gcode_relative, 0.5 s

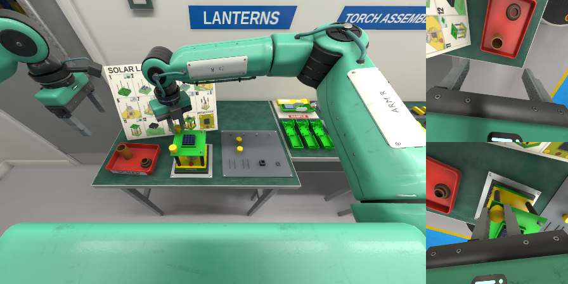R 478 128 146, 0 0 -100, 51 -86 0, 23. L 446 362 216, 1 0 -100, -100 -1 -1, 90. Base. Head 0 52. Camera 130 2 513, 61 0 -79, 0 -100 0

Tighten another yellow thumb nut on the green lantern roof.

T1 G91 G1 X0.3 Y-0.1 Z-0.1 A0.0 B0.4 C-64.2 S0.0
